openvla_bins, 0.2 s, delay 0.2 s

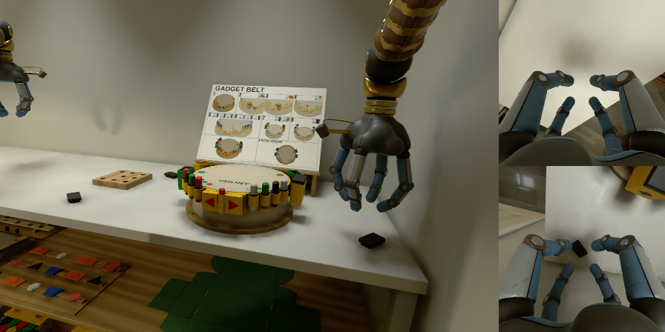R 250 72 574, -5 97 25, 71 -14 69, 57, tips 0 -39 178, 38 0 177, 0 38 178, -37 0 178. L -891 -203 990, -4 97 24, 97 10 -21, 50, tips 0 35 179, 34 0 178, 0 -35 179, -35 0 179. Base. Camera 303, 4 -97 -25

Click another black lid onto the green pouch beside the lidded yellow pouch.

128 141 130 127 137 130 80 128 128 128 128 128 128 128 128 128 128 128 128 128 128 128 128 128 128 65 128 128 128 128 128 128 128 128 128 128 128 128 128 128 128
